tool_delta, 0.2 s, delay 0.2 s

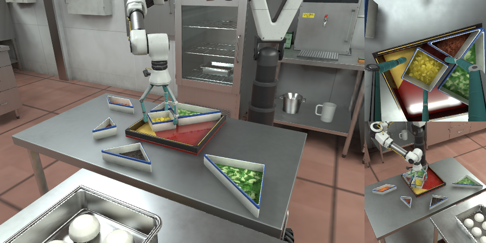R -86 482 1039, 0 100 1, 95 0 32, 123, tips 0 -66 199, 58 34 199, -60 35 199. Base. Camera 531, 0 44 90, 100 1 0

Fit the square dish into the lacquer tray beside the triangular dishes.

R500501494492513504497t500500500i499499500m503498500 B500500500
